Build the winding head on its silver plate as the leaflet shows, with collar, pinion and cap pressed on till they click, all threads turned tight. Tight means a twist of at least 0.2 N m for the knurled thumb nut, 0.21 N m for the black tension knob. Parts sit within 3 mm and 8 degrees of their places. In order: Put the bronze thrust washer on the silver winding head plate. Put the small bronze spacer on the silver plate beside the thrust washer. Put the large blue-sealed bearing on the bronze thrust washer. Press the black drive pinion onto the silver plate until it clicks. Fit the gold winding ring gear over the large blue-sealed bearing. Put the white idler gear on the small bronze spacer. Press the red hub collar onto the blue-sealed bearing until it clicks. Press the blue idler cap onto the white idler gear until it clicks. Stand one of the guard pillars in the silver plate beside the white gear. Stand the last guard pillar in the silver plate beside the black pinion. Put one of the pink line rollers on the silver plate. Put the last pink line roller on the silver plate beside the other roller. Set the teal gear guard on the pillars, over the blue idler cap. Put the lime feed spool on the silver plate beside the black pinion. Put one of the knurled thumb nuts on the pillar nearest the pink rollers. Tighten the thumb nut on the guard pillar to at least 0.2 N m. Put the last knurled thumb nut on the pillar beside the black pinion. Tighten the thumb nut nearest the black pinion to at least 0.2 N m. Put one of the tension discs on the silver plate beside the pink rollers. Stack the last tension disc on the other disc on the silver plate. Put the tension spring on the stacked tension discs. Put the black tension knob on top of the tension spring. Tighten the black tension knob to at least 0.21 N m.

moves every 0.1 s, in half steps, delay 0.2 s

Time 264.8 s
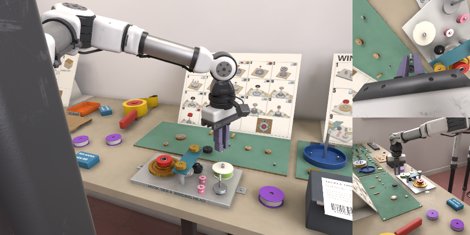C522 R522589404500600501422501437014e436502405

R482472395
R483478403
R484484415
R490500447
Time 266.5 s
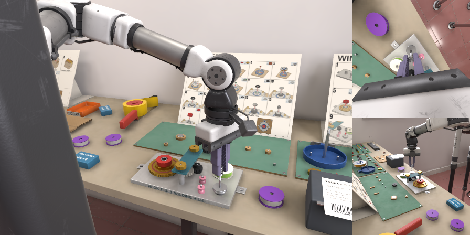C522 R516587376500600500422500437014e437497404

R500512500
R500512500
R500512500
R500512500
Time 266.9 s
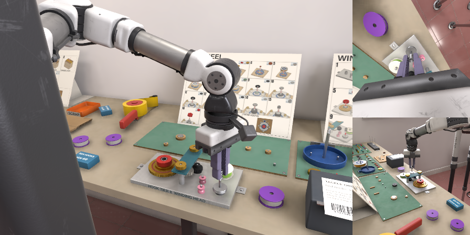C522 R516590376500600500422500437014e437499405

R500512500
R500512500
R500512500
R500512500
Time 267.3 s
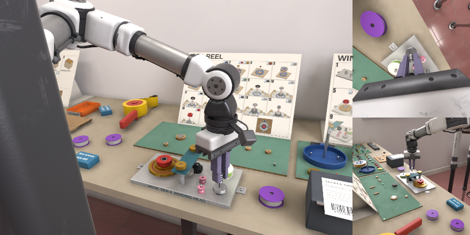C522 R516593376500600500422500437014e438500405

R500512500
R500512500
R500510500
hold
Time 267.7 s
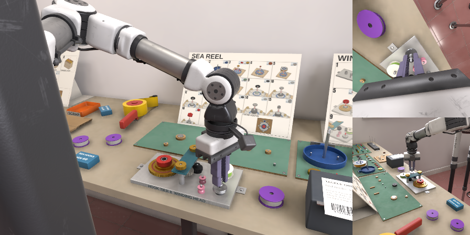C522 R516595376500600500422500437014e438502405

hold
hold
R500500500500500500510
hold
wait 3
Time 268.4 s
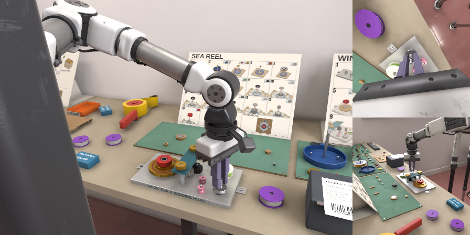C522 R516596376500600500422500437014e438502405

hold
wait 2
R500490500
R500474500
R499450504
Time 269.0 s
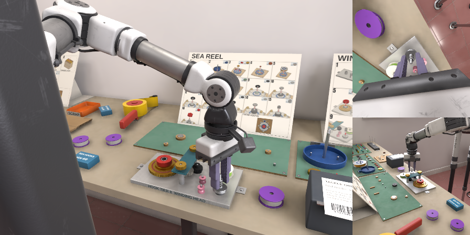C522 R516595376500600500422500437024e438502405

R500434512
R499442547
R498464581
R496488603
